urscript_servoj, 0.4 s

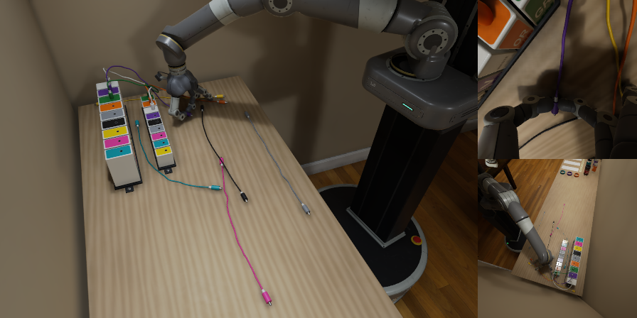R joints 38 72 -12 54 -4 69 79, 572 -483 10, -4 6 -100, -86 -52 0, 5, tips 0 -18 157, 30 118 163, 0 10 159, -30 118 163. Torso joints 834. Base. Camera 929 532 813, -35 -62 -70, -87 50 0
servoj([0.6641, 1.2621, -0.2129, 0.9419, -0.0732, 1.2076, 1.3842])
rq_move(247)
set_thumb([0.000, -0.018, 0.157])
set_index([0.030, 0.118, 0.163])
set_middle([0.000, 0.010, 0.159])
set_ring([-0.030, 0.118, 0.163])
set_torso([0.834])
set_base([0.000, 0.000, 0.0000])

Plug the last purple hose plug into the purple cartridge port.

servoj([0.6598, 1.2067, -0.2206, 0.9679, -0.0835, 1.2457, 1.3671])
rq_move(255)
set_thumb([0.000, 0.003, 0.143])
set_index([0.030, 0.105, 0.171])
set_middle([0.000, -0.022, 0.134])
set_ring([-0.030, 0.105, 0.171])
set_base([0.000, 0.000, 0.0002])
